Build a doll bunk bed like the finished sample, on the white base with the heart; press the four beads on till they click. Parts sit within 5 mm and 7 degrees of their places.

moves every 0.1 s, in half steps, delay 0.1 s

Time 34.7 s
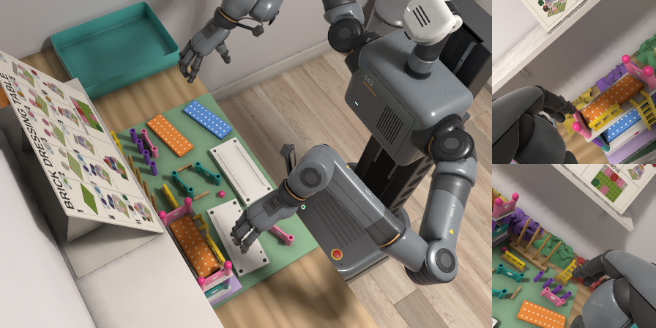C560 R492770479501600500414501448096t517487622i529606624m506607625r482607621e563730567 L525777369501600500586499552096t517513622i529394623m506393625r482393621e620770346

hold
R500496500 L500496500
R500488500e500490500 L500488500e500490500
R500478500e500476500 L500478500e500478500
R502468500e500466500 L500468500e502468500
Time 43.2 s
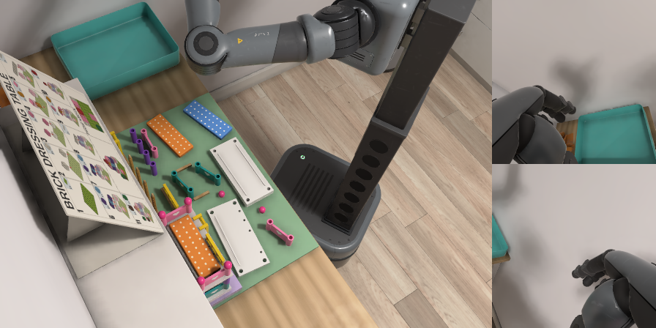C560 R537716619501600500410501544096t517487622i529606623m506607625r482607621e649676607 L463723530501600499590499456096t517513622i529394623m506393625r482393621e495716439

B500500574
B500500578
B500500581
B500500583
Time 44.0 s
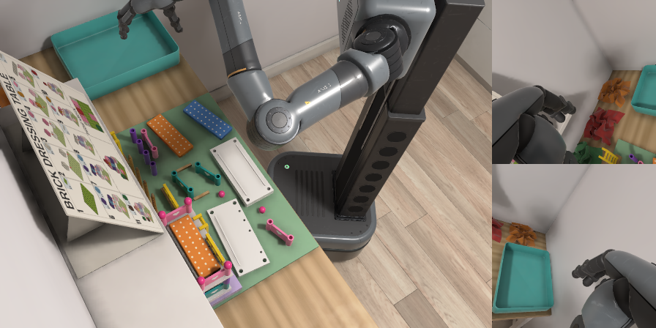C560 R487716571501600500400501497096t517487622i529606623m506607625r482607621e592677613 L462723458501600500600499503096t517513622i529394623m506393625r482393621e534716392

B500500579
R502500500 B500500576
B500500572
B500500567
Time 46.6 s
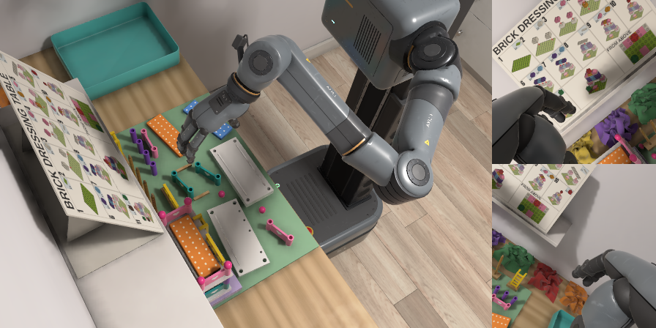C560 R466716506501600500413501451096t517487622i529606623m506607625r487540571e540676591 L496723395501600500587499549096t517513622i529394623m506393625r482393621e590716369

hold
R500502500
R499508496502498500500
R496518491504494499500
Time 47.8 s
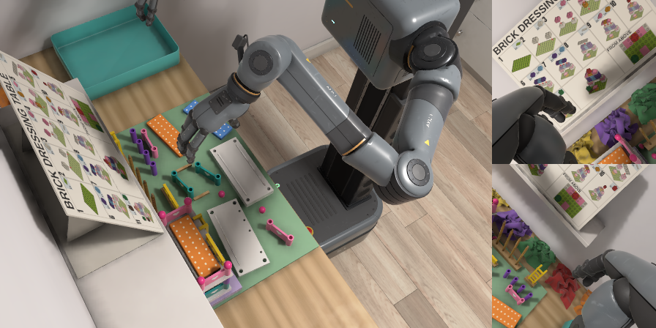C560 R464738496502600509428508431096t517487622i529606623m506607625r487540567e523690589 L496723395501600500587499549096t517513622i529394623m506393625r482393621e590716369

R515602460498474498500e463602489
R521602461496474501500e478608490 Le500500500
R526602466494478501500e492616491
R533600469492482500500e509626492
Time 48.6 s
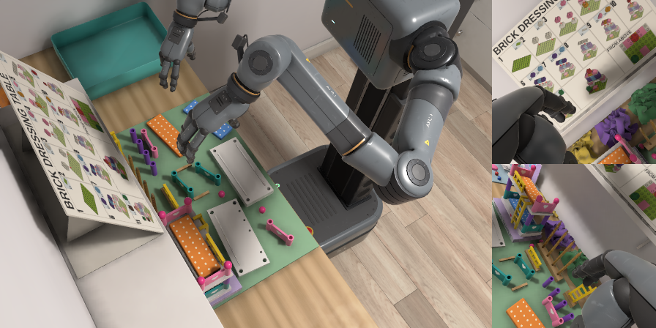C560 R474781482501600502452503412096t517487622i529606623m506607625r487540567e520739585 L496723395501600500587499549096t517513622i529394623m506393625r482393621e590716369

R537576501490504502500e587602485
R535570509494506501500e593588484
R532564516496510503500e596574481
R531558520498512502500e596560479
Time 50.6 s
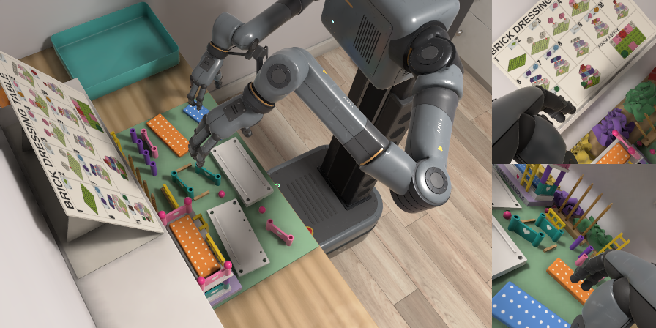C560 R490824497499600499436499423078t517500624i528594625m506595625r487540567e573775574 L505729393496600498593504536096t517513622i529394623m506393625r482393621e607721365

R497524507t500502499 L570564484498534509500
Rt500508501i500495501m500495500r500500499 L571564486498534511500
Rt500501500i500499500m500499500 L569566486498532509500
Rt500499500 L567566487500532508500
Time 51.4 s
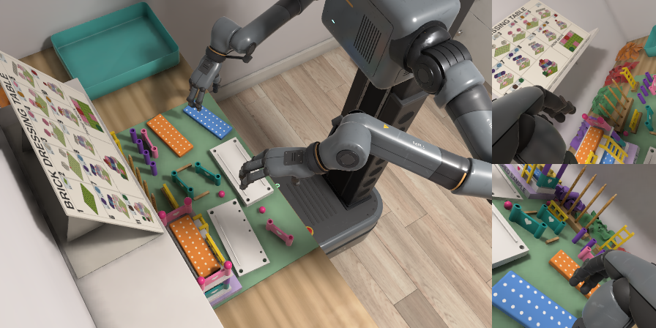C560 R489828498499600499436498423072t517502624i528591625m506591625r487540566e573774574 L534756387481598502597519487096t517513622i529394623m506393625r482393621e656729376

L568572482502532508500
L568572482502532508500
L564572483502534508500
L562572484504534507500
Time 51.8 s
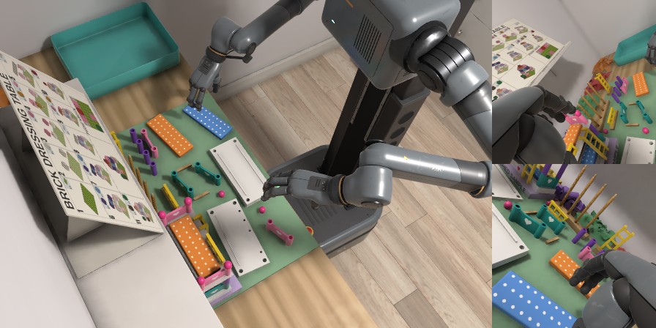C560 R490828498499600499436498423072t517502624i528591625m506591625r487540566e573774574 L546770384476597508591525468096t517513622i529394623m506393625r482393621e666736385

L556568485504532507500
L550564486503528505500
L539554490503524504500
L525542493503518504500
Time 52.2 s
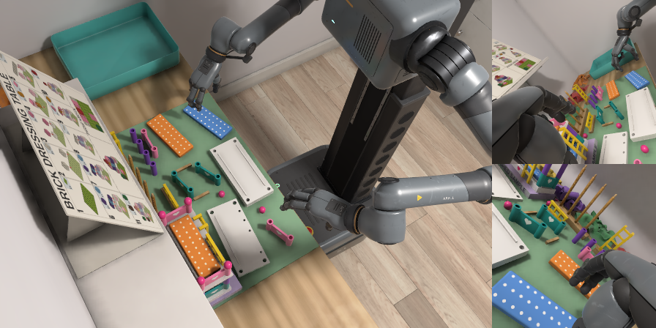C560 R490828498499600499436498423072t517502624i528591625m506591625r487540566e573775574 L560786381473595518578533447096t517513622i529394623m506393625r482393621e670745394

L513524495502510502500
L504508499
L500502500500502498500
hold
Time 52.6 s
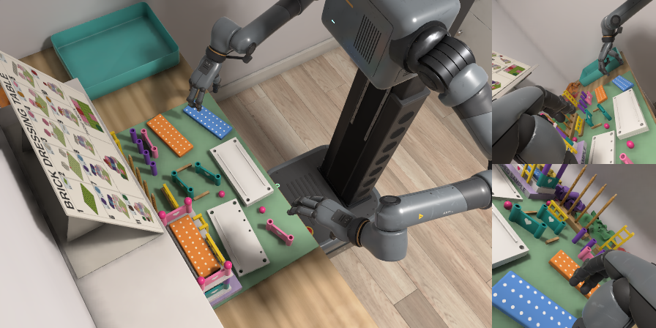C560 R489828498499600499436498423072t517502624i528591625m506591625r487540566e573775574 L562790380472594521574535443096t517513622i529394623m506393625r482393621e669747394

hold
R502518491
R503540485
R506552476
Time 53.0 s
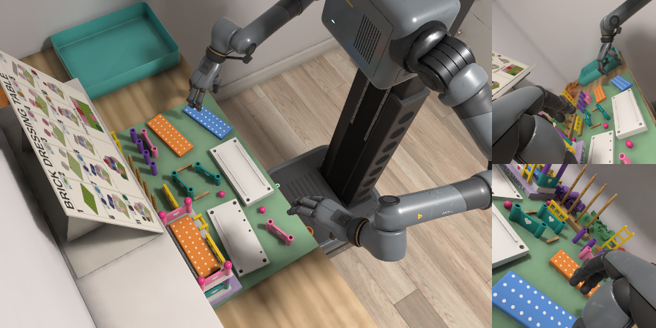C560 R490831497499600499436499423072t517502624i528591625m506591625r487540566e573776572 L562790380473594521574534442096t517513622i529394623m506393625r482393621e669747394

R509556472
R508552478
R504544487
R501536496
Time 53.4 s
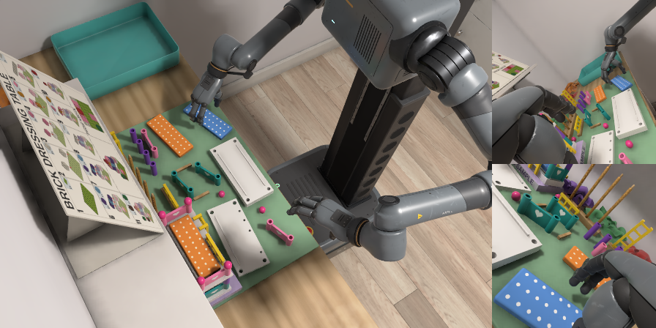C560 R491842492499600499436499423072t517502624i528591625m506591625r487540566e573778567 L562790380473594521574534442096t517513622i529394623m506393625r482393621e669747394

R500528500 L500498502
R500514500
R500504500
hold
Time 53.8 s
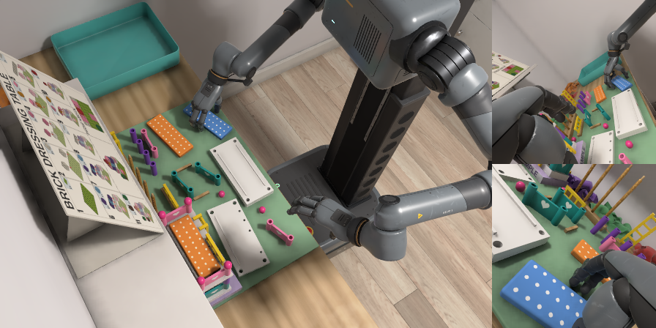C560 R491847492499600499436499423072t517502624i528591625m506591625r487540566e573779566 L562790380473594521574534442096t517513622i529394623m506393625r482393621e669747394

hold
Rt500504500i500495500m500495500
hold
Rt500504500i500495500m500495500
Rt500504500i500495500m500495500
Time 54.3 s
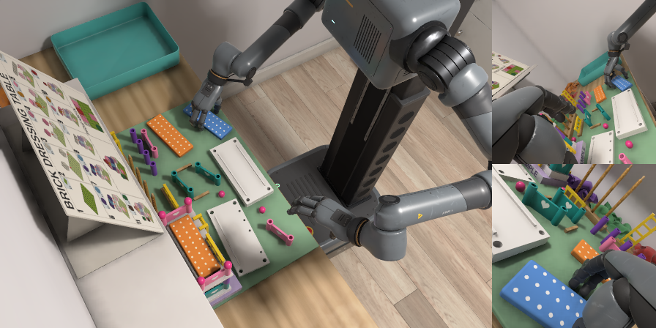C560 R491847492499600499436498423064t517505624i527586625m506587625r487540566e573779566 L562790380473594521574534442096t517513622i529394623m506393625r482393621e669747394

Rt500504500i500495500m500495500
Rt500504500i500495500m500495500
Rt500504500i500495500m500495500
Rt500499500i500499500m500495500
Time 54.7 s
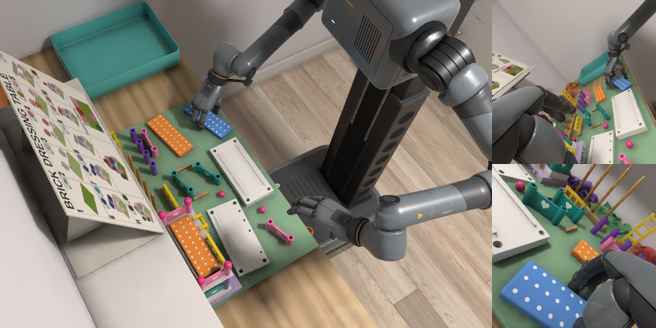C560 R491847492499600499436498423055t517509624i527581625m506581625r487540566e573779566 L562790380473594521574534442096t517513622i529394623m506393625r482393621e669747394

Rt500504500i500499500m500499500
Rt500510499i500497499m500498499r500500498
Rt501516499i500494500m500496499r500500497
Rt501513499r500500497
R500494500500496498500t501514499i499491499m500492498r500500497
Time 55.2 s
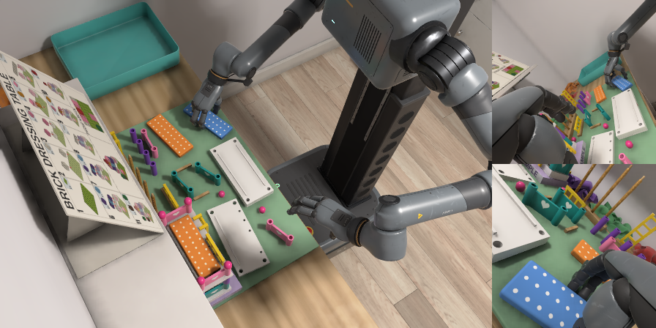C560 R491847492499600499436498423053t517511624i527581625m506581625r487540564e573779566 L562790380473594521574534442096t517513622i529394623m506393625r482393621e669747394

R500482500500492500500r500500497
R500474498500484500500m500492499r500500497
R503474493500472500500r500500497
R506476491500464500500e452482534
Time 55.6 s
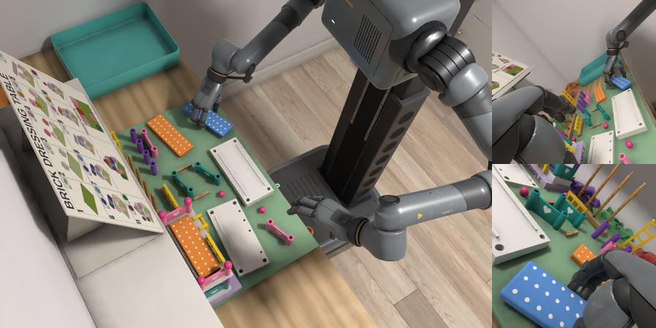C560 R491843491499600499443499418052t517511624i527579625m506580624r487540560e567776571 L562790380473594521574534442096t517513622i529394623m506393625r482393621e669747394

R508478488500464500500r500501498e449480531
R509482484500464498500e446478525
R511484482500462498500
R511486482500462500500r500501499
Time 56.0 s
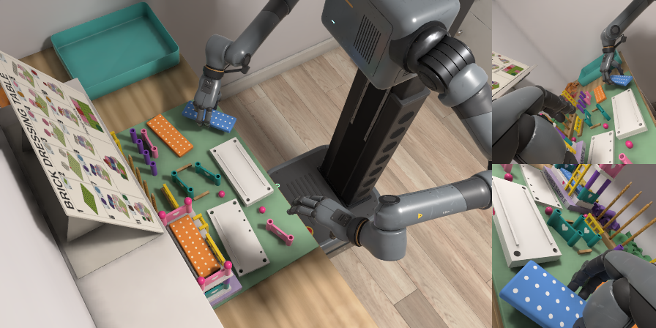C560 R493838488500600499468499405052t517511624i527579625m506580625r487541558e556772576 L562790380473594521574534442096t517513622i529394623m506393625r482393621e669747394

R512486479500464500500
R512488479500464498500
R512490479500464498500
R512490479500464500500
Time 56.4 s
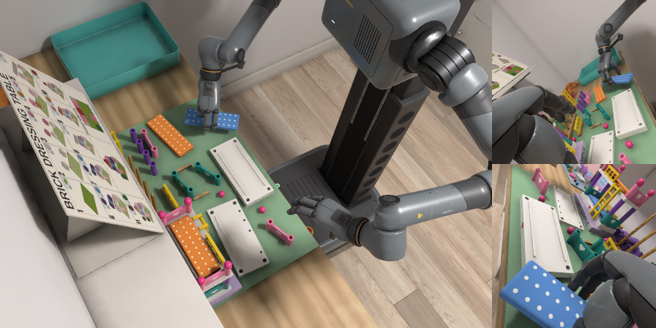C560 R496836484500600499496499400052t517511624i527579625m506580625r487542557e545768577 L562790380473594521574534442096t517513622i529394623m506393625r482393621e669747394

R512492477498464500500
R512492477498464500500
R512492477500464500500
R514494477500464498500
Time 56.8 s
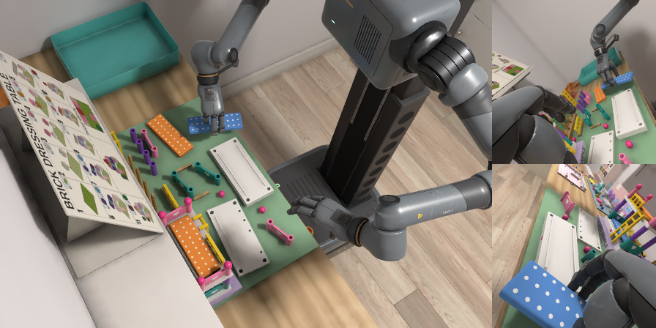C560 R499834479500600498523498403052t517511624i527579625m506580625r487542557e536766574 L562790380473594521574534442096t517513622i529394623m506393625r482393621e669747394

R514494477500464498500
R514494477500462500500
R514496477500462500500
R514496477500464500500
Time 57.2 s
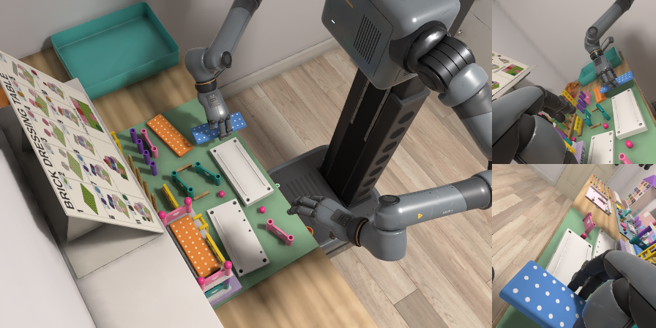C560 R502833474501600498549498413052t517511624i527579625m506580625r487542557e528766568 L562790380473594521574534442096t517513622i529394623m506393625r482393621e669747394

R514496477500464500500
R512496477500464500500
R513496475500464500500
R513498475502464500500
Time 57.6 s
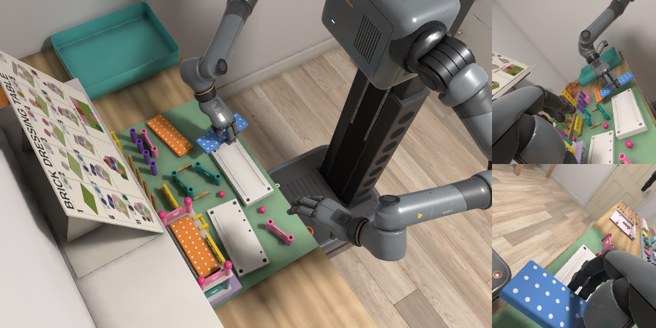C560 R504832469502600498571498430052t517511624i527579625m506580625r487542557e522766560 L562790380473594521574534442096t517513622i529394623m506393625r482393621e669747394

R514498477502464500500
R514498477500464500500
R514498477500464500500
R514498477500464500500
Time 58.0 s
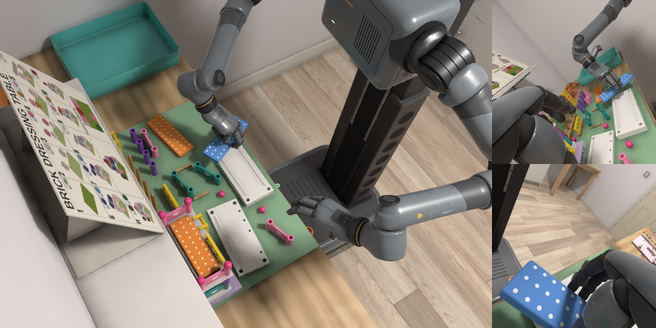C560 R507832464502600499586498449052t517511624i527579625m506580625r487542557e518765552 L562790380473594521574534442096t517513622i529394623m506393625r482393621e669747394

R514500477500464500500
R514500477500464500500
R514500477500464500500
R514500477500462500500
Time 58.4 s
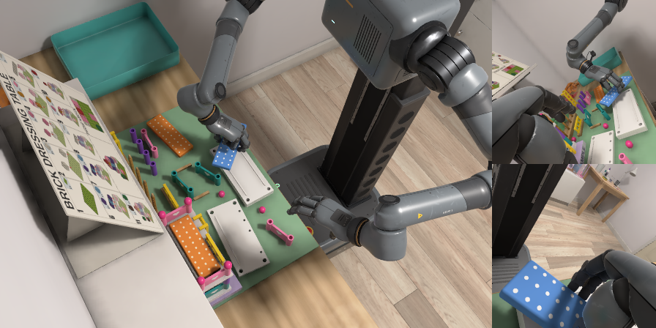C560 R511832459502600499597498477052t517511624i527579625m506580625r487542557e514764539 L562790380473594521574534442096t517513622i529394623m506393625r482393621e669747394

R514500477500462500500
R514502477500464500500
R514502477500464500500
R514502477500464500500
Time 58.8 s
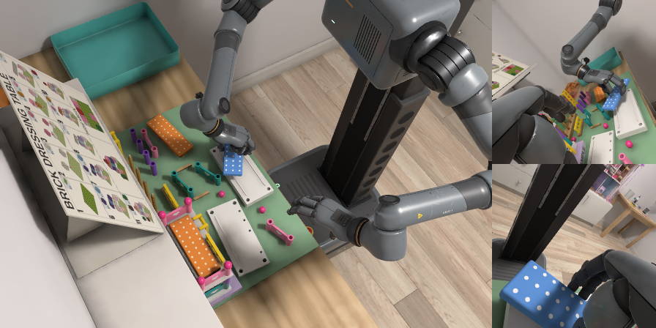C560 R514833454503600500600497505052t517511624i527579625m506580625r487542557e512763528 L562790380473594521574534442096t517513622i529394623m506393625r482393621e669747394

R514502477500464500500
R514504477500464502500
R514506477500464502500
R512510479500464500500
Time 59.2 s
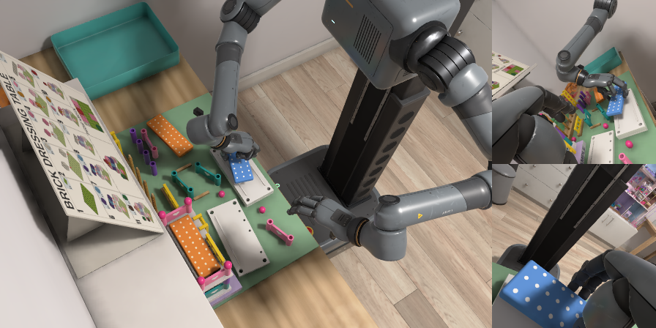C560 R516833449502600500596498529052t517511624i527579625m506580625r487542557e512762520 L562790380473594521574534442096t517513622i529394623m506393625r482393621e669747394

R511514482500464500500
R508512488500472500500
R503506495500486500500
R500500500
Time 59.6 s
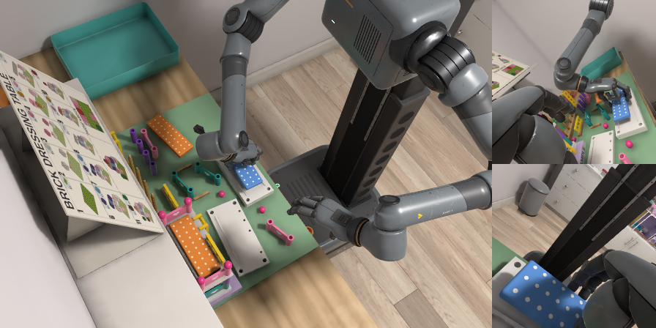C560 R518836445503600501585497553052t517511624i527579625m506580625r487542557e514760509 L562790380473594521574534442096t517513622i529394623m506393625r482393621e669747394

hold
hold
R500502500
R502508500
